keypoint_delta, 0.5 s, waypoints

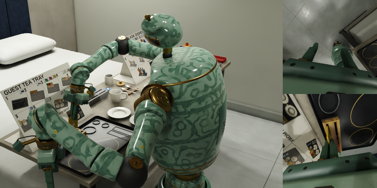R -308 790 1381, -17 95 -26, 85 0 -53, 4. L -273 705 858, 0 100 0, -7 0 100, 70. Base. Camera 903, 0 44 90, 100 0 0

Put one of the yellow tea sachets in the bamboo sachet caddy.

R500506500504501498496501503 L500500500 B500501501
